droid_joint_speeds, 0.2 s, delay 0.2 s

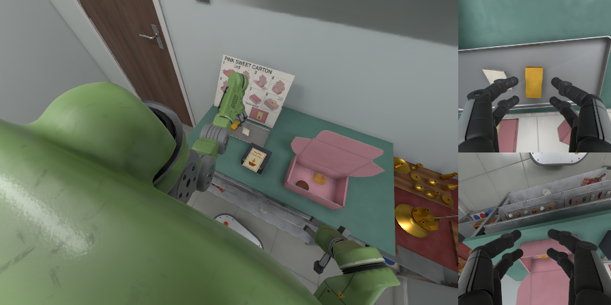R joints -2 -68 54 131 140 117 53, 304 -191 947, 37 0 -93, 0 100 0, 43, tips 19 -29 147, 18 30 147, -18 29 147, -18 -29 147. L joints 22 26 28 46 135 126 30, 579 402 858, 0 0 -100, -11 99 0, 53, tips 19 34 146, 18 -35 146, -18 -35 146, -18 35 146. Torso joints 721. Base. Camera 83 43 1551, 38 31 -87, 64 -77 0

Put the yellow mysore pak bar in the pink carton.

[0.00, 0.00, 0.00, 0.00, 0.00, 0.00, 0.00, 0.66, 0.000, 0.000, 0.000, 0.000, 0.000, 0.000, 0.000, 0.000, 0.000, 0.000, 0.000, 0.000, 0.00, 0.06, -0.18, -0.04, 0.14, -0.25, 0.14, 0.58, 0.000, 0.000, 0.000, 0.000, 0.000, 0.000, 0.000, 0.000, 0.000, 0.000, 0.000, 0.000, 0.000, 0.000, 0.000, 0.00]
